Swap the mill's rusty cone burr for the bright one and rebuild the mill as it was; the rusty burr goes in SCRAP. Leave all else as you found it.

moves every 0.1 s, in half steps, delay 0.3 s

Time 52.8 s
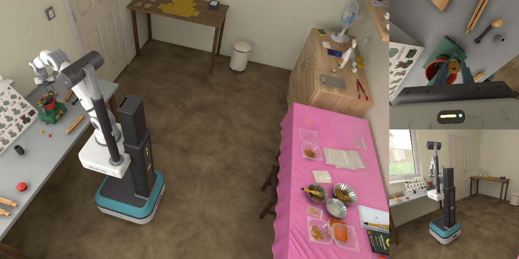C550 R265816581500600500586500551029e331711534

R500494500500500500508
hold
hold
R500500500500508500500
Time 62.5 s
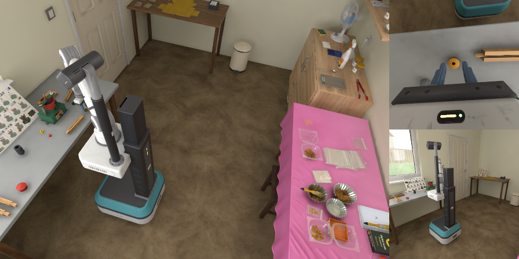C550 R314853583500600500472500404037e342712548

R451408474500568500500
R442416468500582500500
R433426467500594500500
R429438465500602500500
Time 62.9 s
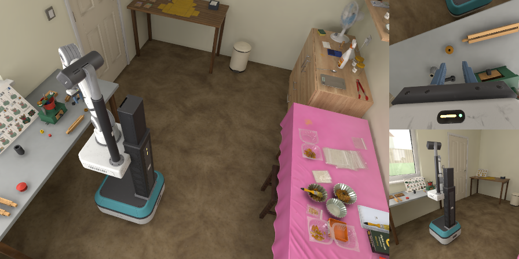C550 R309831580500600500447500415037e350702535

R428450464500604500500
R428460464498604501500
R428468464498604501500
R427478462500604500500
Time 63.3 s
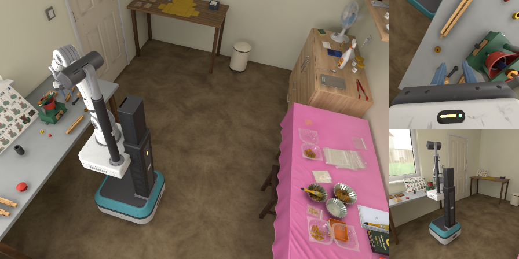C550 R296815573500600501406501465037e350698525

R427484462500604500500
R427490462500606500500
R428496464501606502500
R428506464501604502500
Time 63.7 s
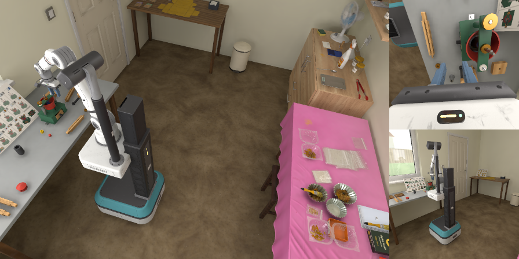C550 R281808565501600500408500539037e346699522

R429516465501600502500
R445526473500580500500
R464530482500554500500
R483520490498528501500
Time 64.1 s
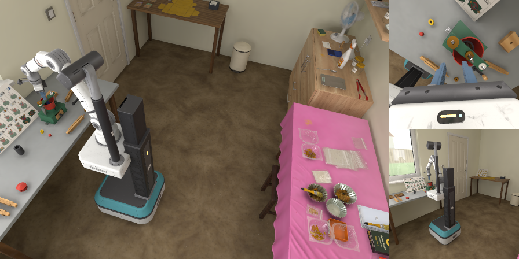C550 R265807557500600500460500592037e337702520

hold
hold
hold
R500512500
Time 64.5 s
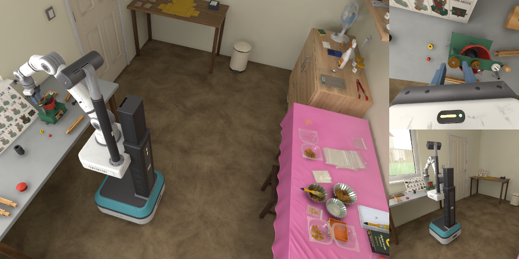C550 R257812552501600500502500600037e330707520

R500522500
R500524500
R500518500
R501510502503500500500
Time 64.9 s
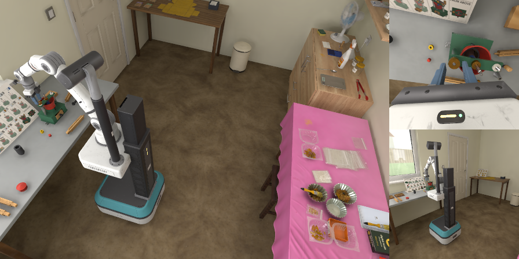C550 R257813552500600500502500600037e330707521

hold
R502500499500500500500
R502500499500500500463
hold
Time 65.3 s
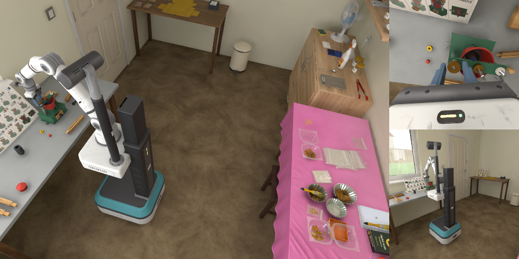C550 R256817552500600500502500600037e328708521

hold
hold
hold
hold
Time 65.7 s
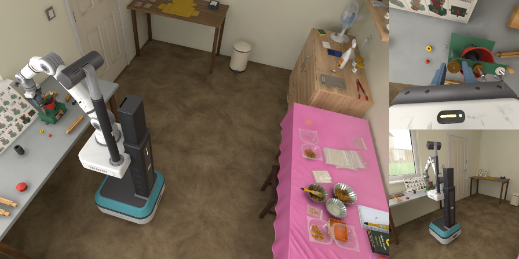C550 R257817552500600501502499600032e328708521

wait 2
R500500500500456500500
R500498500497412500500
R500498500499394498500
R500498500499392498500
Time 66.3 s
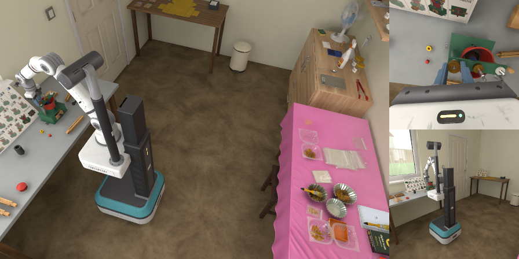C550 R257817552500600501499499600028e328708521

R500498500497392500500
R500498500497392500500
R500498500499392498500
R500498500499392498500
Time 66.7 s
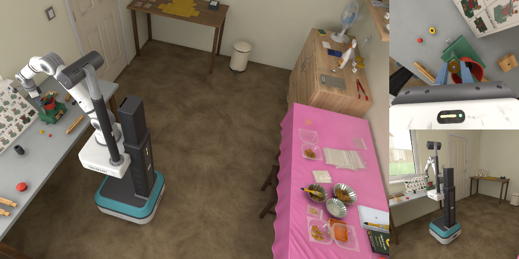C550 R257817552500600501430499571027e328708521

R500498500499392498500
R500498500499392498500
R500498500499392498500
R500498500499392498500
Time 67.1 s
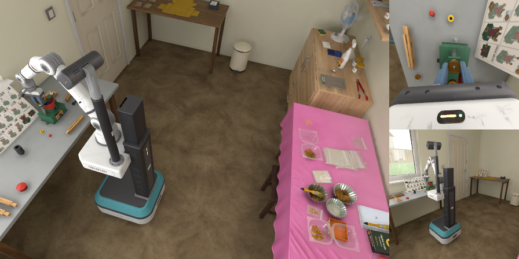C550 R257817552500600501400500501027e328708521

R500498500499392498500
R500498500499392498500
R500498500499392498500
R500498500499392498500
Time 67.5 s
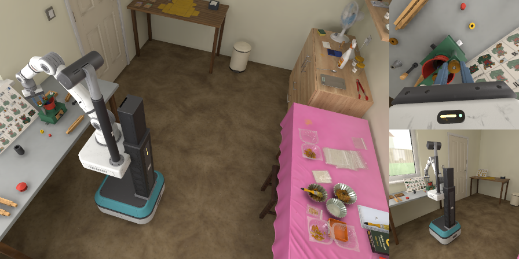C550 R257817552499600500429500430027e329708521

R500498500500392500500
R500498500500392500500
R500498500500392500500
R500498500500394500500
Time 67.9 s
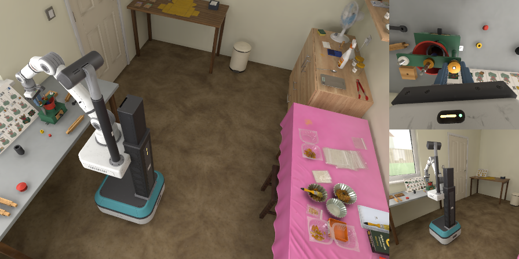C550 R257817552500600500499500400027e328708521

R500498500500394500500
R500498500500392500500
R500498500500392500500
R500496500500392500500
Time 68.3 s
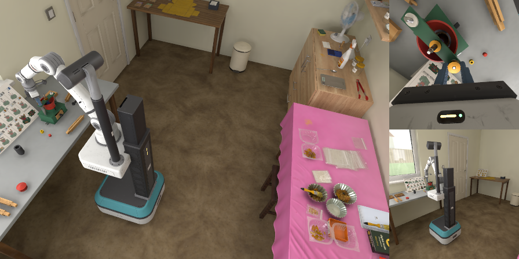C550 R257817552500600500570500428027e328708521

R500496500499392498500
R500494500499392498500
R500494500499392498500
R500494500500400500500
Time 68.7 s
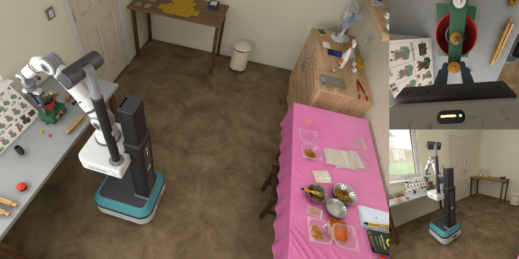C550 R257817552500600500600500499027e328708521

R500494500500436500500
R500494500500474500500
hold
hold
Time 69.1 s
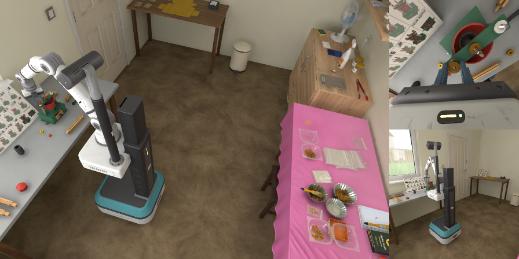C550 R257817552500600500575500566027e329708521

R500494500500500500510
hold
hold
hold
R502502499499508498500
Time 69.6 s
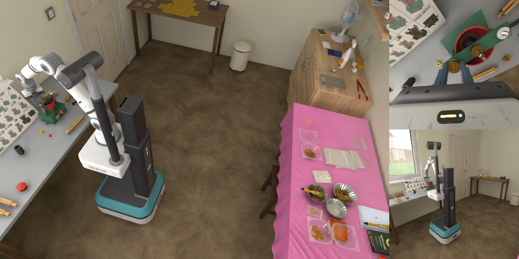C550 R257817552500600500572500570027e329708521

R502502499499544498500
R500500500500584500500
R500500500502604499500
R500500500502608499500
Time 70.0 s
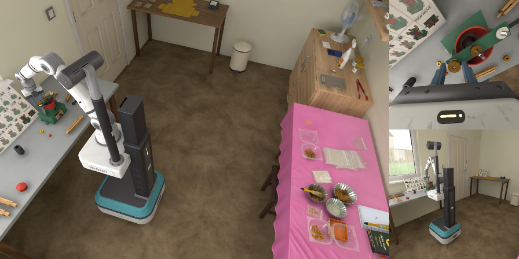C550 R256816552500600500573500568037e329708521

R500500500500608500500
R501500502501608502500
R503500500500608500500
R502500499500606500500
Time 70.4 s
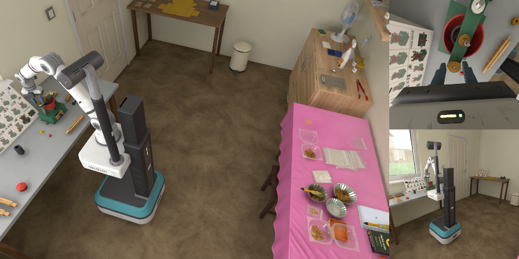C550 R256816552501600500600499507037e328708521

R500500500502606499500
R500500500502608499500
R500500500500608500500
R500500500500608500500
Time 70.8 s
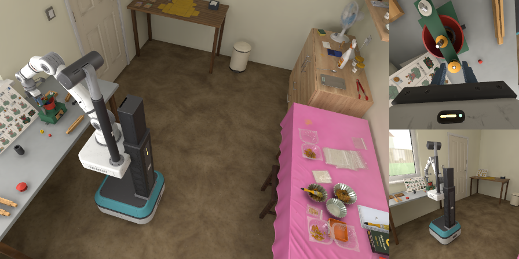C550 R257816552500600500576500434037e329708521

R500500500500608500500
R500500500500608500500
R500500500500608500500
R502500499502608499500
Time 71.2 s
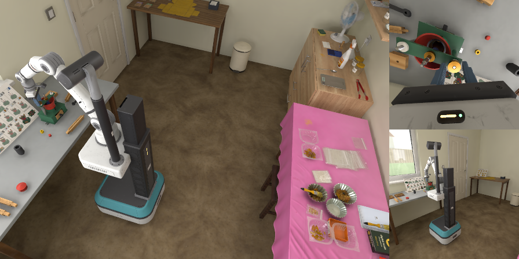C550 R257816552500600500507500400037e328708521

R502500499502608499500
R500500500501606502500
R500500500501606502500
R500500500500608500500
